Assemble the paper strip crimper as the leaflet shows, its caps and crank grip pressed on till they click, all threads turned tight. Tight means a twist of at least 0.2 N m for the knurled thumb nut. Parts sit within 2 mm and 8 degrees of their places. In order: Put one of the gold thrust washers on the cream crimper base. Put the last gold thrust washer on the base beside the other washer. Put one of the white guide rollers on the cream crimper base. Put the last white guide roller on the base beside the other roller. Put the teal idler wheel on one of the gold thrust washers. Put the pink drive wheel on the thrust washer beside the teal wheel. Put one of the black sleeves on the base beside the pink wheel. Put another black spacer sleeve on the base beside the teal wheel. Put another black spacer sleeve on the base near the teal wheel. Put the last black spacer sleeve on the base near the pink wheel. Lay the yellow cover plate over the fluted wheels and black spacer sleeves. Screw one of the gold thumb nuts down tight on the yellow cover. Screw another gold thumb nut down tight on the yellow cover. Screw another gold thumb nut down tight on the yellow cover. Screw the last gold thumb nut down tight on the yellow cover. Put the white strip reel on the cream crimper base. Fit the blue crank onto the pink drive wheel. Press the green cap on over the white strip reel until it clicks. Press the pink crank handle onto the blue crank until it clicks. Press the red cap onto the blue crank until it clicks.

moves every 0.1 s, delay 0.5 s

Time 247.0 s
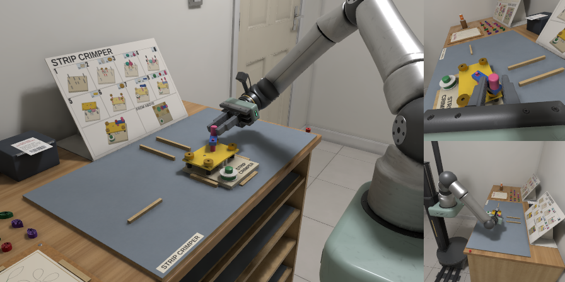C526 R503601478429532437436507576026e591518473

R537502522500506501500
R543508525500506502506
R546511526500506502500
R546512527501506501500
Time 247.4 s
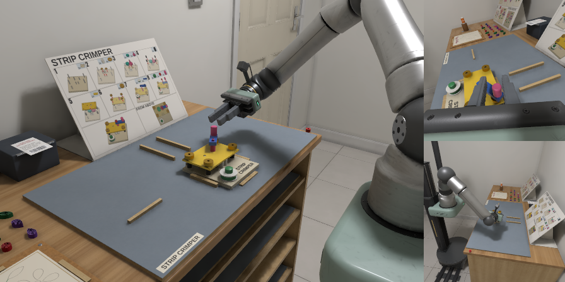C526 R504593479429533438436507576026e592512470

R545512527501507501500
R545512526500507501500
R545512526500506501500
R545511527501506501500
